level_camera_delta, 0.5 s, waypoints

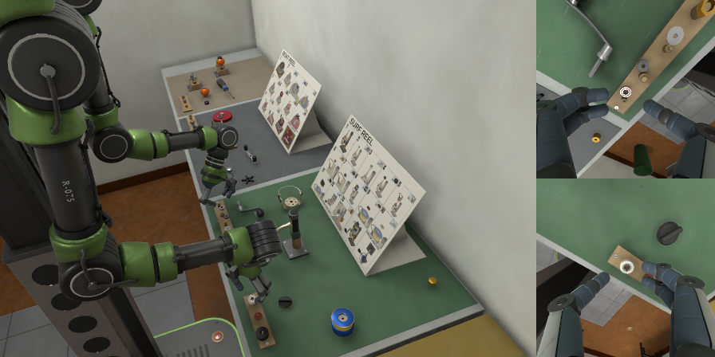R -139 879 641, 0 100 0, 85 -1 -53, 44, tips 0 -31 146, 12 30 147, -12 30 147. L -254 899 1023, 1 100 0, -66 1 -75, 42, tips 0 30 130, 12 -28 131, -12 -28 131. Base. Camera 1725, -6 62 78, 99 10 0

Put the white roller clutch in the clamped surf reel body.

R500500500500500500480t500507499i500493499m500493499 L498502500500501501477t500485495i500512497m500512497 B500500500
